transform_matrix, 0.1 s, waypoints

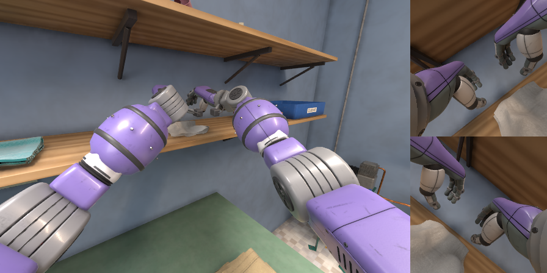R 790 -55 581, 71 40 -59, 44 40 80, 29, tips 15 25 125, 21 69 125, 4 69 125, -12 70 122. L 748 48 582, 79 21 -58, -58 -7 -82, 30, tips 15 -25 124, 21 -69 125, 4 -69 125, -12 -70 121. Base. Head -8 15. Camera 143 -13 637, 96 -14 -26, -14 -99 0
right matrix: -0.555 0.438 0.707 0.790 0.824 0.405 0.396 -0.055 -0.113 0.803 -0.586 0.581; gripper: 0.029; thumb: 0.015 0.025 0.125; index: 0.021 0.069 0.125; middle: 0.004 0.069 0.125; ring: -0.012 0.070 0.122
left matrix: 0.209 -0.575 0.791 0.748 -0.976 -0.070 0.207 0.048 -0.064 -0.815 -0.576 0.582; gripper: 0.030; thumb: 0.015 -0.025 0.124; index: 0.021 -0.069 0.125; middle: 0.004 -0.069 0.125; ring: -0.012 -0.070 0.121
base: 0.000 0.000 0.000
head: -0.141 0.262

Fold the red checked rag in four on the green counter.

right matrix: -0.556 0.438 0.706 0.787 0.824 0.405 0.396 -0.056 -0.112 0.802 -0.586 0.586; index: 0.021 0.068 0.125; middle: 0.004 0.070 0.125
left matrix: 0.210 -0.573 0.792 0.745 -0.976 -0.070 0.208 0.047 -0.063 -0.816 -0.574 0.586
head: -0.133 0.260
